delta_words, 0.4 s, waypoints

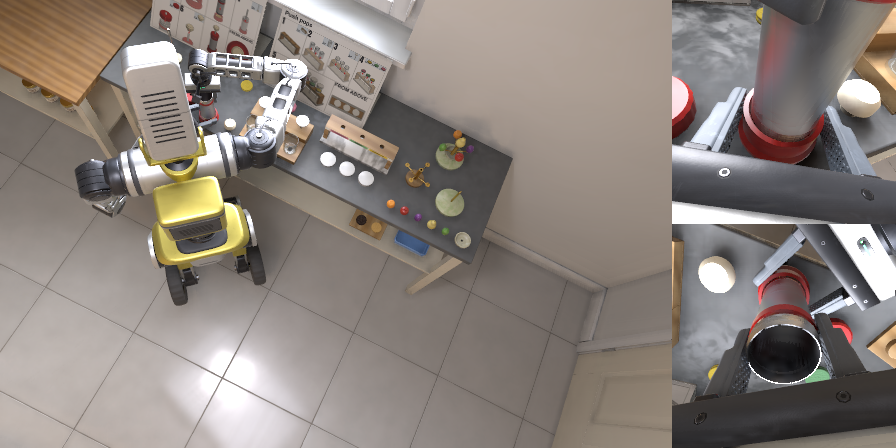R -229 1610 962, 0 100 0, -99 0 -12, 53. L -230 1710 961, 74 38 55, 60 0 -80, 65. Base. Camera 1734, 13 94 31, 99 -14 0

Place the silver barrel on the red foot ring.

R down 1 cw 52 close 14 L right 0 tipaway 0 close 17 B500500500
